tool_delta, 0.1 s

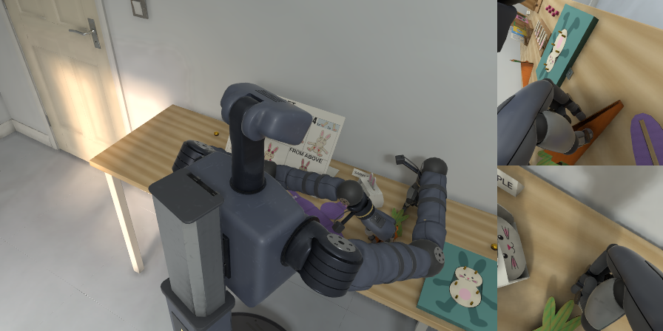R 535 970 953, -32 92 -22, 54 37 75, 0, tips 21 44 80, 18 48 124, 6 44 74, -10 40 66, -23 39 60. L 401 958 796, 21 94 26, -78 0 63, 5, tips 16 -33 125, 15 -62 126, 6 -43 73, -10 -41 65, -21 -40 59. Base. Camera 987, 0 63 78, 100 0 0

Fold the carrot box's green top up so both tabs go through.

R500498501t500500501i500500500m500500500r500500500l500500500 L500500500500500500498t500498499i500502499m500500499r500500500l500500500 B500500500
